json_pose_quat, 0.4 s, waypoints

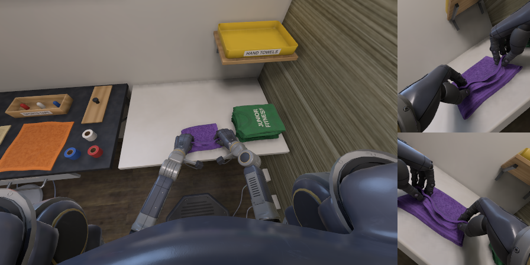R 431 -139 840, 36 23 -90, 90 19 40, 1, tips 15 37 125, 22 53 126, 7 53 127, -13 47 122, -28 49 109. L 423 -3 839, 36 -24 -90, -89 20 -41, 1, tips 18 -41 123, 22 -59 127, 7 -56 126, -13 -49 122, -27 -50 109. Base. Head -6 60. Camera 98 -7 1511, 50 -5 -87, -11 -99 0
{"right": {"position": [0.431, -0.139, 0.840], "rotation": [0.071, 0.604, 0.766, 0.207], "gripper": 0.001, "thumb": [0.015, 0.037, 0.125], "index": [0.022, 0.053, 0.126], "middle": [0.007, 0.053, 0.127], "ring": [-0.013, 0.047, 0.122], "little": [-0.028, 0.049, 0.109]}, "left": {"position": [0.423, -0.003, 0.839], "rotation": [0.070, -0.599, 0.770, -0.209], "gripper": 0.001, "thumb": [0.018, -0.041, 0.123], "index": [0.022, -0.059, 0.127], "middle": [0.007, -0.056, 0.126], "ring": [-0.013, -0.049, 0.122], "little": [-0.027, -0.050, 0.109]}, "base": [0.000, 0.000, 0.000], "head": [-0.106, 1.048]}

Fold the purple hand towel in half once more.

{"right": {"position": [0.431, -0.138, 0.844], "gripper": 0.000, "thumb": [0.022, 0.084, 0.097], "index": [0.018, 0.024, 0.111], "middle": [0.005, 0.037, 0.118], "ring": [-0.013, 0.048, 0.121]}, "left": {"position": [0.423, -0.003, 0.843], "gripper": 0.000, "thumb": [0.022, -0.081, 0.098], "index": [0.019, -0.031, 0.113], "middle": [0.005, -0.042, 0.119], "little": [-0.027, -0.051, 0.109]}}
